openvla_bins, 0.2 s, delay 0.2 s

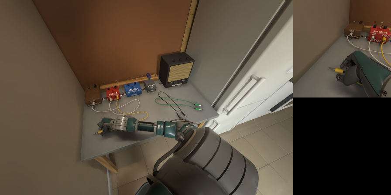R -291 214 714, -54 74 39, -44 -65 62, 12, tips 15 28 125, 16 66 125, 6 43 75, -10 40 66, -21 39 59. Base. Head -46 47. Camera 684, 0 -68 -74

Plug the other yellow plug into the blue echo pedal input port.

128 128 128 128 128 128 0 127 131 128 128 126 128 128 128 128 128 128 128 128 128 128 128 128 128 128 128
